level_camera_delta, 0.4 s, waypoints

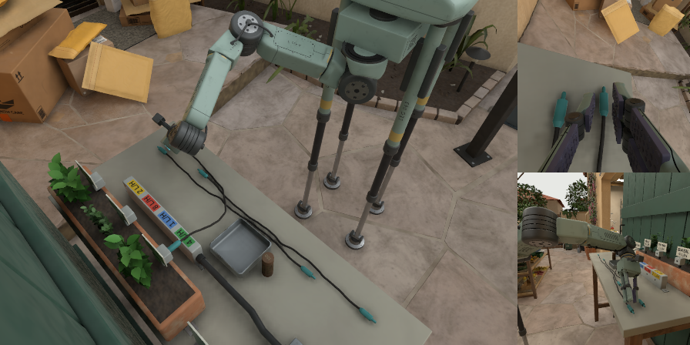R -272 820 800, -38 64 67, 63 -35 69, 21. Base. Camera 1709, 0 78 62, 100 0 0

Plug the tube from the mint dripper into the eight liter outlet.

R502515506500499500501
